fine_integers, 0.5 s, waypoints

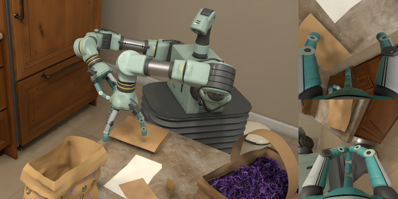R 406 87 969, -43 65 -63, 34 -52 -78, 6, tips 0 -11 146, 9 5 146, -9 6 146. L 439 335 986, 6 5 -100, 74 67 8, 142, tips 0 82 146, 71 -42 146, -71 -41 146. Camera 708 1365 1711, -29 -82 -49, -96 27 11
40578,8727,96869,-21702,-6509,3141,574,0,-1088,14649,945,538,14634,-909,593,14624,43868,33513,98604,12660,28330,1112,14210,0,8192,14636,7149,-4150,14632,-7077,-4138,14646

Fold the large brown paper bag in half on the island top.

40589,8738,96876,-21701,-6510,3133,574,0,-1006,14602,923,553,14649,-917,604,14622,42777,34775,99762,12683,28368,1136,14152,0,8161,14646,7145,-4131,14643,-7010,-4080,14638
